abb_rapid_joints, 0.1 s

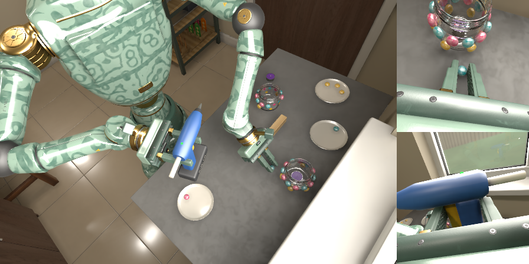R joints 78 42 -91 116 -15 -47 -68, 569 -37 1096, 81 58 0, 58 -81 0, 51. L joints 88 18 -128 75 -164 59 96, 643 179 821, 69 15 -71, 21 -98 -1, 17. Torso joints 341. Base. Camera 852 -113 1625, -50 19 -84, 57 81 -16
T_ROB_R: MoveAbsJ [77.6,41.6,-91.5,115.6,-15.1,-46.7,-67.7], vmax, fine, tool0;
T_ROB_R: g_MoveTo 51.0;
T_ROB_L: MoveAbsJ [88.0,18.3,-127.6,74.6,-163.5,58.6,95.8], vmax, fine, tool0;
T_ROB_L: g_MoveTo 17.3;
Set_torso [341.4];
Set_base [0.0,0.0,0.0];

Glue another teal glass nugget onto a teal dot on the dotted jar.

T_ROB_R: MoveAbsJ [77.6,41.6,-91.5,115.7,-14.9,-46.8,-67.7], vmax, fine, tool0;
T_ROB_R: g_MoveTo 49.4;
T_ROB_L: MoveAbsJ [90.9,20.8,-126.6,79.6,-163.4,60.5,96.0], vmax, fine, tool0;
T_ROB_L: g_MoveTo 11.6;
